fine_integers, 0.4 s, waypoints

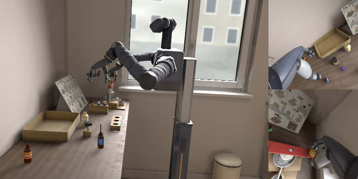R 436 -537 216, -1 0 -100, 93 -36 -1, 36, tips 15 21 124, 24 72 125, 6 72 125, -10 40 66, -21 39 59. L 468 291 375, 0 0 -100, -100 0 0, 73, tips 15 -3 125, 24 -91 126, 7 -91 125, -10 -40 66, -22 -39 59. Base. Camera 298 1838 682, -3 -98 -22, -100 1 6
43619,-53706,21642,-25914,-17682,168,3578,1466,2122,12407,2356,7176,12534,590,7224,12515,-971,3998,6591,-2104,3858,5931,46793,29053,37494,22202,-22156,-15,7283,1498,-281,12469,2402,-9060,12562,664,-9068,12529,-980,-4011,6596,-2151,-3876,5950,0,0,0

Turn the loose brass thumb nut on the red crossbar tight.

43696,-53902,21588,-19800,-24322,53,3569,1483,2131,12409,2433,7156,12531,662,7247,12452,-979,3994,6582,-2083,3877,5894,46856,29045,37456,22200,-22160,-25,7346,1506,-225,12465,2399,-9077,12560,661,-9084,12530,-985,-4009,6566,-2128,-3873,5945,-11,0,0
